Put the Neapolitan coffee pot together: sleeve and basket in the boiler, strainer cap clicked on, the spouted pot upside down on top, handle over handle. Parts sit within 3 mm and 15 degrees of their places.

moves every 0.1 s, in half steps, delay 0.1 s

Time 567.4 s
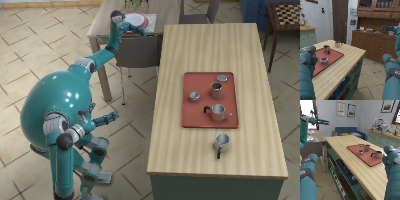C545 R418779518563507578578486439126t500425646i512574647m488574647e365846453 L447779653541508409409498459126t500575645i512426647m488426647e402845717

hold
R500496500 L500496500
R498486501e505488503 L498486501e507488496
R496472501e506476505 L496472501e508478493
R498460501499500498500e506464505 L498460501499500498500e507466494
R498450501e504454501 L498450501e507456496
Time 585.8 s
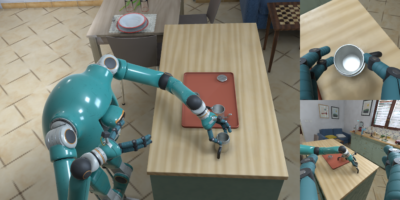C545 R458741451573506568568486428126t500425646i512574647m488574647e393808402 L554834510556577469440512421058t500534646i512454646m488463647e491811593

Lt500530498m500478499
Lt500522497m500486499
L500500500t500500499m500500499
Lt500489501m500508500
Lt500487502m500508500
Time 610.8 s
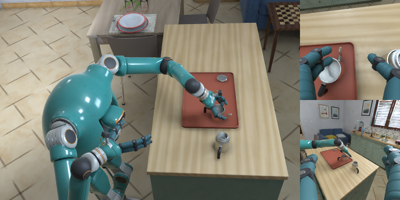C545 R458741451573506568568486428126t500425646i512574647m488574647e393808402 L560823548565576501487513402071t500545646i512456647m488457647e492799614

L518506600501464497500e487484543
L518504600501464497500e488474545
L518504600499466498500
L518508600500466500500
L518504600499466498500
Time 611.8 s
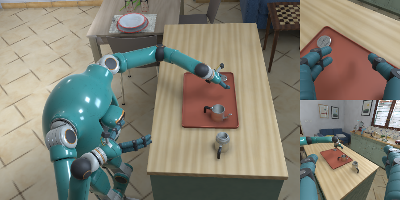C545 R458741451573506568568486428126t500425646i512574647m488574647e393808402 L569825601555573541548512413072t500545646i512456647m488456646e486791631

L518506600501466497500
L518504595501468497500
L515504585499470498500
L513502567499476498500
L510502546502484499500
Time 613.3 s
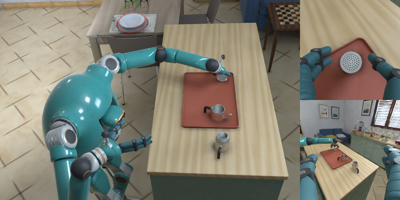C545 R458741451573506568568486428126t500425646i512574647m488574647e393808402 L575840635537572559577511438072t500545646i512456647m488456646e485794631

L501532502e499504498
L501528502e498508496
L501528502
L501516502
hold
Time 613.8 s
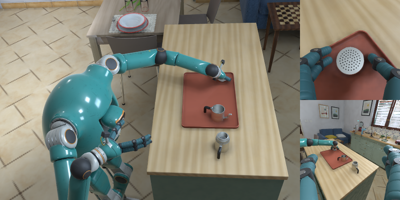C545 R458741451573506568568486428126t500425646i512574647m488574647e393808402 L575849635537572558577511438072t500545646i512456647m488456646e485797629

hold
L500504500500500500500
hold
L499504498
Lt500501500
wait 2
Lt500494500m500512500
Lt500483499
Lm500511500
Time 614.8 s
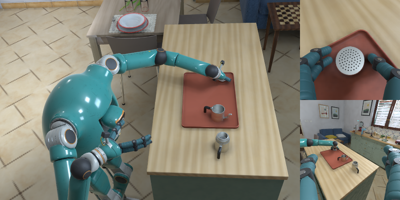C545 R458741451573506568568486428126t500425646i512574647m488574647e393808402 L575849635538572559578510438070t500544645i512456647m488458647e485797629

Lt500486499m500513499
Lm500518498
L500504500m500519498
Lt500493499
Lm500517498
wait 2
L501484493
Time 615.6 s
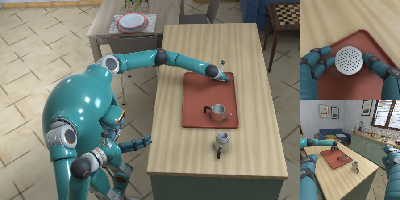C545 R458741451573506568568486428126t500425646i512574647m488574647e393808402 L575849635537572559578511438056t500533646i512456647m488463647e485797629

L497462484499502498500
L490442465499510498500
L483440444500518500500
L476454429500526500500
L474472420500532500500
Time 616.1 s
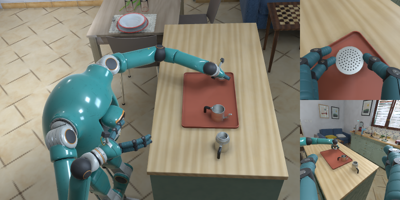C545 R458741451573506568568486428126t500425646i512574647m488574647e393808402 L573839628542572556573510432057t500534646i512456647m488465648e484793633

L471482414500536500500
L473482413498536501500
L474482415498536501500
L474480415500536500500
L474482415501536502500
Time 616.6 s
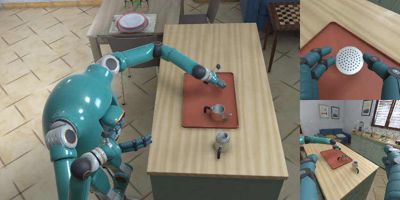C545 R458741451573506568568486428126t500425646i512574647m488574647e393808402 L566833604558572539547510412057t500534646i512456647m488465648e482790637

L473482413500536500500
L473482413498536501500
L472482416498536501500
L474482415500536500500
L474482415500536500500
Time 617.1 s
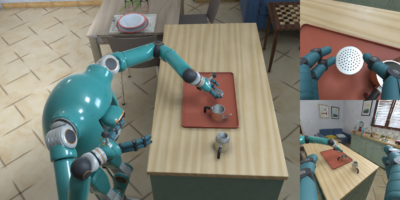C545 R458741451573506568568486428126t500425646i512574647m488574647e393808402 L558828581567572517515510402057t500534646i512456647m488465648e483789636

L474482415500536500500
L474482415500536500500
L475482417501536502500
L474482415499536503500
L474482415498536501500
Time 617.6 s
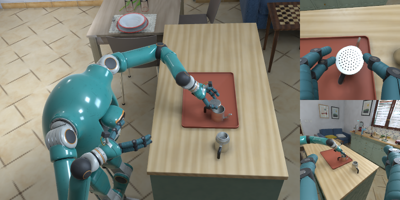C545 R458741451573506568568486428126t500425646i512574647m488574647e393808402 L551823557569572494481510402057t500534646i512456647m488465648e486789630

L476482414498536501500
L476482414500536500500
L474484415500536500500
L475498417500530500500
L476514421500522500500
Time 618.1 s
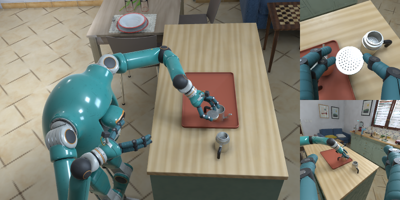C545 R458741451573506568568486428126t500425646i512574647m488574647e393808402 L544818533563572471449510414057t500534646i512456647m488465648e491788621

L483522440498512501500
L489524461
L493516481
L498506496499500498500
hold
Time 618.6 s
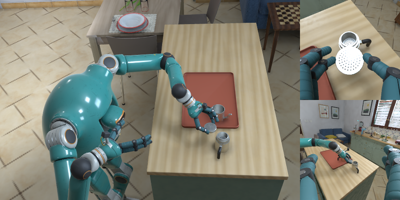C545 R458741451573506568568486428126t500425646i512574647m488574647e393808402 L540822518559572464441509420057t500534646i512456647m488465648e494792612

hold
L519500489
L538502478
L551504468501500502500
L555504466
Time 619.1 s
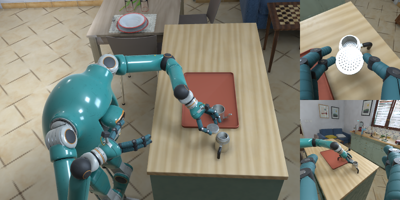C545 R458741451573506568568486428126t500425646i512574647m488574647e393808402 L544823516559572464441509420057t500534646i512456647m488465648e495793609

L545506473
L528510485
L512514492
L504516498
L502518499
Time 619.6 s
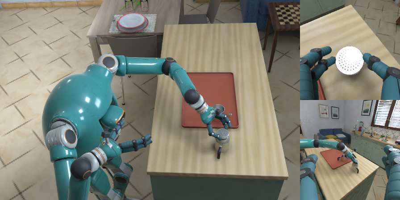C545 R458741451573506568568486428126t500425646i512574647m488574647e393808402 L554825510559573465440509420057t500534646i512456647m488465648e496793601

L500518500
L500518500
L500516500
L500512500502500499500
hold
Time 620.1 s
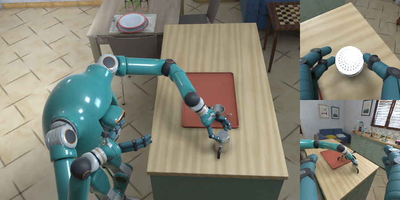C545 R458741451573506568568486428126t500425646i512574647m488574647e393808402 L554829510559572464440509420057t500534646i512456647m488465647e496795601

hold
L501508502501500502500
hold
Lt500510500m500491500
Lt500522499m500483500
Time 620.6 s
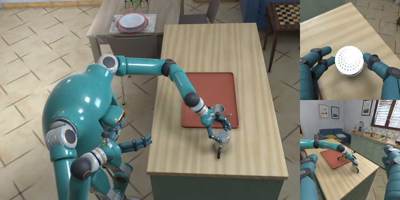C545 R458741451573506568568486428126t500425646i512574647m488574647e393808402 L554829510559572464440510420057t500534646i512456647m488465647e496795601

Lt500528497m500479499
Lt500515498m500488499
Lt500498500m500501499
Lt500489501m500508499
Lt500489501
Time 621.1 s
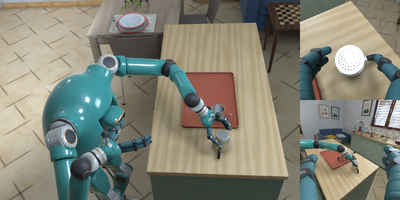C545 R458741451573506568568486428126t500425646i512574647m488574647e393808402 L554830510559572465440510420085t500554645i512456647m488449647e496795601

L500502500
Lm500502500
hold
hold
hold
L500480500t500504500i500495500m500496500
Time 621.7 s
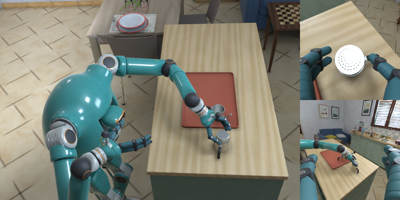C545 R458741451573506568568486428126t500425646i512574647m488574647e393808402 L554830510559572465440510420073t500546645i512456647m488455646e496795601

L500460504t500505500i500494500m500495500
L498450525498494501500i500495500
L497456550497486503500
L499476573498480505500
L498498591498476505500
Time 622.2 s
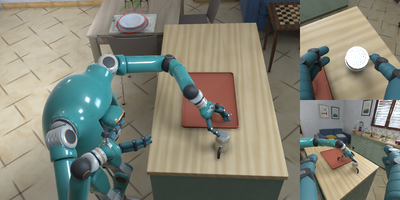C545 R458741451573506568568486428126t500425646i512574647m488574647e393808402 L553820517561573468446508416083t500551645i512451647m488451646e496791605

L499510598496474506500
L498508596495474504500
L496510597498474505500
L498510596498476505500
L499508589495478504500e471500555
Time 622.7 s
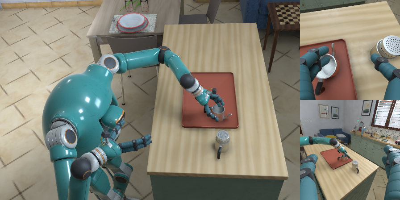C545 R458741451573506568568486428126t500425646i512574647m488574647e393808402 L553822544563575481467503406083t500551645i512451647m488451646e490789623

L498508580495478504500
L498508563498482505500
L500502544499488503500
L501502522
hold
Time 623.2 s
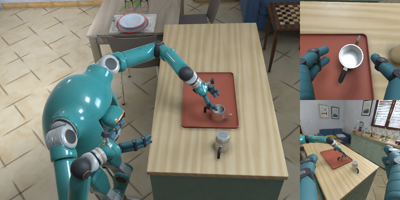C545 R458741451573506568568486428126t500425646i512574647m488574647e393808402 L552824562563577488482500402083t500551645i512451647m488451646e484788635

hold
L500500500
L500504500
L504518494
L510532489
L510538489502498499500
L507538492
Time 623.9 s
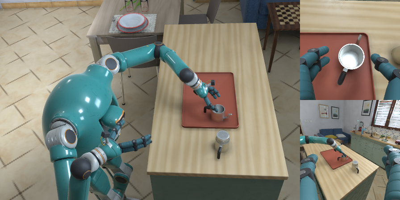C545 R458741451573506568568486428126t500425646i512574647m488574647e393808402 L553827560563577488482500402083t500551645i512451647m488451646e484790634

L504536494500500500500
L504534498
L504532498
L504528498
L502518499
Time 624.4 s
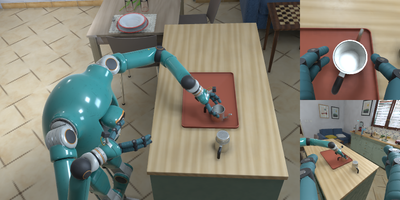C545 R458741451573506568568486428126t500425646i512574647m488574647e393808402 L555837559563577489483500401083t500551645i512451647m488451646e484795632

hold
hold
hold
Lt500487500i500513500m500513500
hold
Lt500488500
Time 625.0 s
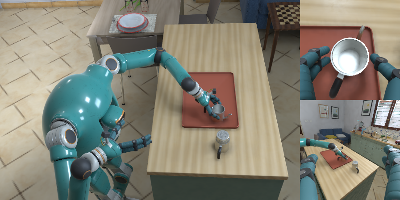C545 R458741451573506568568486428126t500425646i512574647m488574647e393808402 L555839559563577489483500401072t500545645i512456647m488456646e484796632

Lt500495500
Lt500492500i500506500m500508500
Lt500488499i500509499m500511500
Lt500484498i500512499m500514500
Lt500482497i500514498m500516499
L500500500t500480497i500516498m500519498
Lt500478495i500517497m500520496
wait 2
R507504501503502507500t500508500i500492500m500492500 L499478498t500496500i500502500m500503499
R516510501509504514500t500512500i500488500m500488500 L497458495498498501500t500494499i500504499m500505498
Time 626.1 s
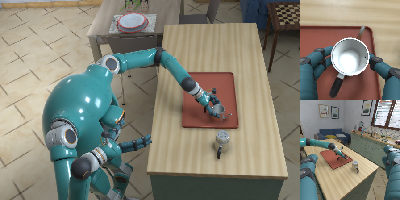C545 R458741451573506568568486428126t500425646i512574647m488574647e393808402 L555839559563577489483500401061t500540646i512462647m488462647e484796632

R523514503514508520500t500511500i500489500m500489500 L492446482488494503500t500491499i500505499m500507497
R529518502516510526500t500509499i500490499m500490499 L484450466477490508500t500488498i500508498m500510497
R533520505516510530500t500507500i500489500m500489500 L479456455472488511500t500485498i500510498m500512497
R533520505516510530500t500506500i500496500m500496500 L479462450470486512500t500483497i500512498m500515498
R535520504518512529500t500506500i500495500m500495500 L477466451470486512500
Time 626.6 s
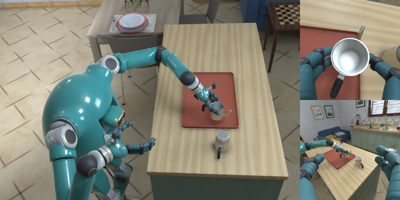C545 R465745452575514564564509424100t500440646i512557647m488557647e391804400 L552827552560578482490486402062t500540646i512462646m488461646e486793630

R535520504519512531500t500498500 L477466451470486512500
R535520504519512531500t500509501i500488500m500488500 L477464451470486512500
R535520504518510529500t500502500i500499500m500499500 L477464451469486510500
R534522502518510529500t500504500i500497500m500497500 L477466451469486510500
R535522504519512531500t500499499i500504500m500504500 L477468451470486512500
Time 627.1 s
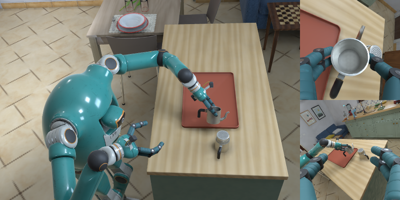C545 R475750453576525560549538422083t500448646i512548647m488548647e392797398 L546818539556577468506458409061t500540646i512462646m488461646e488796624

R533520505519512531500 L479466450470486512500
R535520504518510529500 L477466451470486512500
R534520502516510530500 L477466451469486510500
R535520504516512530500 L477468451467486511500
R535520504518512529500 L477466451468488512500
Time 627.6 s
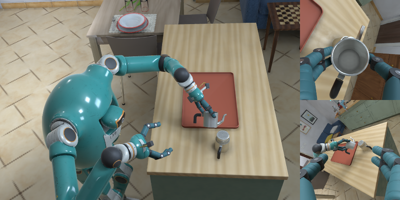C545 R485756454573537558527563427088t500447646i512552647m488552647e396790397 L540808525553571454523436427061t500540646i512462646m488461646e491799616

R535520504519510531500 L477466451470486512500
R535520504519510531500 L477466451469486510500
R537520503518512529500 L477468449469486510500
R535520504516512530500 L477468451470486512500
R535520504518510529500 L477466451470486512500
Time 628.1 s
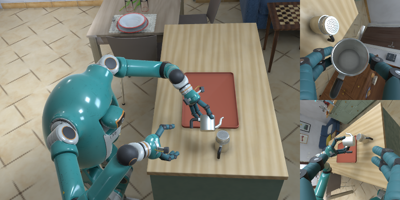C545 R494762455567547558499579438088t500447646i512552647m488552647e404785399 L533799511553562442539421452061t500540645i512462646m488461646e492804606

R535520504518510529500 L477468449469486510500
R537522503519512531500 L477468449469486510500
R535520504519512531500 L477466449469486510500
R535520504516512530500 L477468451470486512500
R535520504516510530500 L476470454472488511500
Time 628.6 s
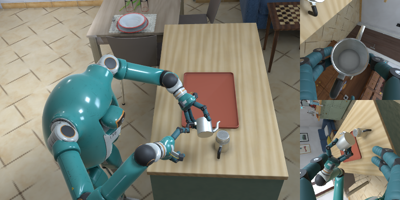C545 R504768456558554561469584454088t500447646i512552647m488552647e415783402 L527790497556549433552416482061t500540645i512462646m488461646e492809593

R537522503518510529500 L478472457474488510500
R537522503518512529500 L484478466479490507500
R535520504518512529500 L489484476486494504500
R535520504519512531500 L495492489492496502500
R535522504516510530500
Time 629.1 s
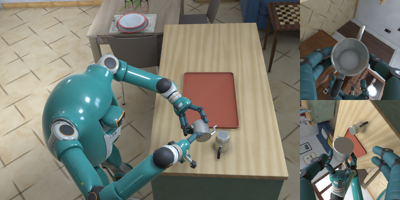C545 R514773457547559566442577473088t500447646i512552647m488552647e425781408 L522783486559539429559420504061t500540645i512462646m488461646e490811581

R535520504515510528500
R532518503516510526500
R523514503512508521500
R516510501509506514500
R509506500503504507500
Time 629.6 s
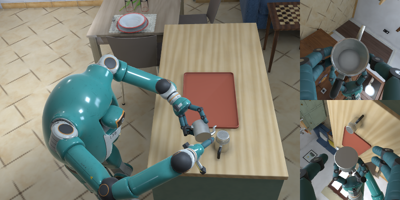C545 R522779458538559571423562489088t500447646i512552647m488552647e434779415 L522783486559539429559420506061t500540645i512462646m488461646e490812581

hold
hold
hold
R504502518501500497500
R509504538502498495500
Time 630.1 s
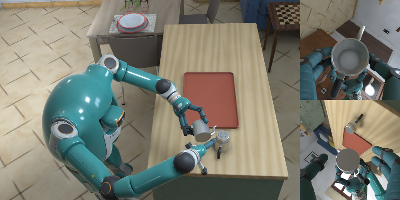C545 R523779458537559571421560492088t500447646i512552647m488552647e435780416 L522783486559539429559420506061t500540645i512462646m488461646e490812581

R511504548502498495500
R508502547502500495500
R504502542
R499502536
R497500532
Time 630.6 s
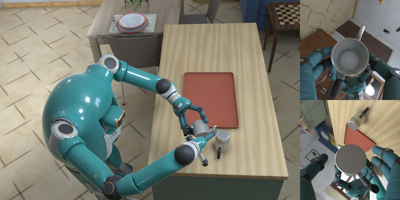C545 R525780469539557572423563492088t500447646i512552647m488552647e437782418 L522783486559539429559420506061t500540645i512462646m488461646e490812581

R497500528
R497500517
hold
hold
hold
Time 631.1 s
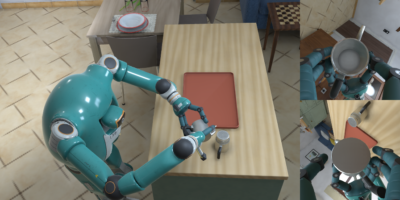C545 R525780475539557572423563492088t500447646i512552647m488552647e438783419 L522783486559539429559420506061t500540645i512462646m488461646e490812581

Rt500511500i500491500m500491500
Rt500516500i500484500m500484500
hold
hold
Rt500506499i500493499m500493499
Rt500511498i500490498m500489498
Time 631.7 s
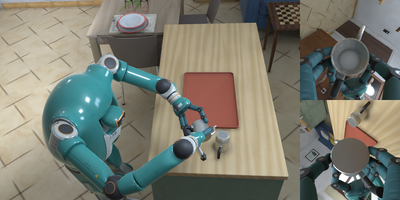C545 R525780475539557572423563492064t500459646i512540647m488540647e438783419 L522783486559538429559420506061t500540645i512462646m488462646e490812581

Rt500515497i500487498m500486498
Rt500517497i500485497m500484497
Rt500519497i500483497m500481497 Lt500495500i500503501m500504501
Rt500521496i500481496m500479496 Lt500493500i500505501m500507502
Lt500490499i500507501m500509502
Lt500487499i500510501m500512501
Lt500483498i500512500m500514500
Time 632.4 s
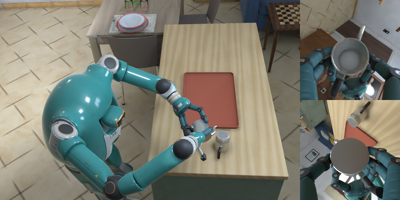C545 R525780475539557572423563492061t500460645i512538646m488539646e438783419 L522783486559538429559420506062t500541646i512462647m488461648e490812581

Lt500481497i500513498m500516497
R501498502500500500500
hold
Lt500494499i500502497m500503497
Lt500491498m500502497
Lt500488498i500503497
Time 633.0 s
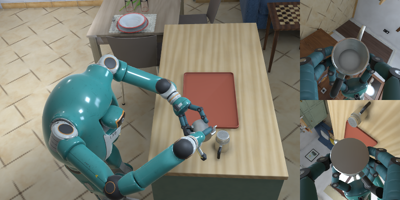C545 R525780475539557572423564491061t500460645i512538646m488538646e438783419 L522782486559538429559420506061t500541646i512462647m488462648e490812581

Lt500485497i500506497m500506497
Lt500509500i500489499m500489499
R500498500 Lt500519499i500481499m500481499
Lt500525498i500479499m500479499
Lt500518499i500491501m500491501
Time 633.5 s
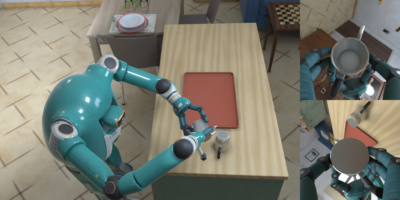C545 R525780475539557572423563492061t500460645i512538646m488538646e438783419 L522783486559538429559420506076t500546645i512453645m488453645e490812581

R500500500 Lt500500501i500503501m500503501
Lt500491501i500508502m500509502
Lt500489501i500507501
Li500504501
Lt500497500
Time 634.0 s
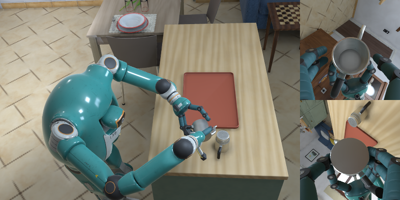C545 R525780475539557572423563492061t500460645i512538646m488538646e438783419 L522783486559538429559420506088t500554645i512449646m488449646e490812581

hold
hold
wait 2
R499504503496496495500 L494498520
R501508506489490490500 L489496543
R501512511484486485500 L486496566504502498500
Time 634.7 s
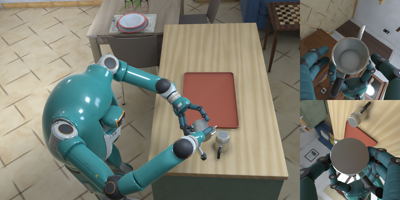C545 R525780475539557572424564490061t500460645i512538646m488538646e438783419 L522782488559538429559420506083t500551645i512451647m488450647e490812582

R501514513480484481500 L489498582508506494500
R500518513479482479500 L501506588515510489500
R500518513477480480500 L513514585521514484500
R501520513477480478500 L517518580524516480500
R501518513478480477500 L518520578524516480500
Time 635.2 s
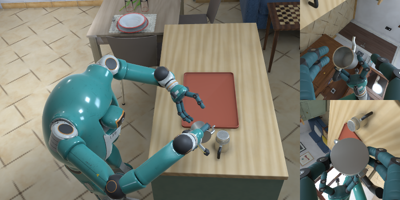C545 R525785478539564567440572466061t500460645i512538646m488538646e439783420 L521784509558541430552415493083t500551645i512451647m488450647e489813602

R501518513477480480500 L518520578524516480500
R500518513477480478500 L519518579524516480500
R500518513478482477500 L519518579524516480500
R501520511478482477500 L518520578525516482500
R501520511477480480500 L518520578525516482500
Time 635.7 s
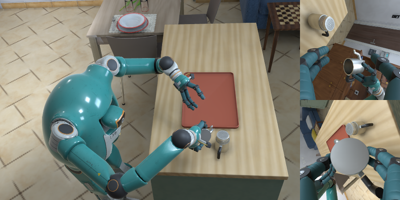C545 R525791482542569560464573442061t500460645i512538646m488538646e439784421 L526789530555546431533411467083t500551645i512451647m488450647e481809627

R500518513477480480500 L518520578524516480500e453488566
R500518515477480478500e503510505 L519520579524516480500
R500520513477480478500 L518520578524514480500
R500522513477482480500 L517520574522514481500
R500518513478482477500 L515516566521514484500
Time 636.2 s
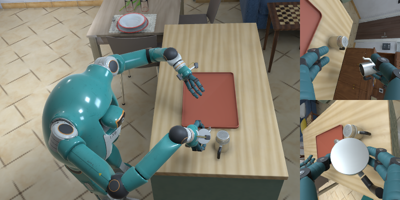C545 R526796485546572552491562422061t500460645i512538646m488538646e440786421 L531795552554552434510418444083t500551645i512451647m488450647e468805645

R500518513478480477500 L511512552516510488500
R501520513477480480500 L508508536511506490500
R501518513477480480500 L504506518506504495500
R500520513477480478500 L503502505
R499520512478482477500
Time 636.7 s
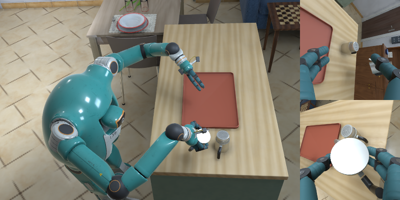C545 R526802489552572545518543411061t500460645i512538646m488538646e439787421 L533798564554554436496425434083t500551645i512451647m488450647e461802652

R499520512479482479500
R500518513477480478500
R500520513477480478500
R501520513479482479500
R501518511481484482500
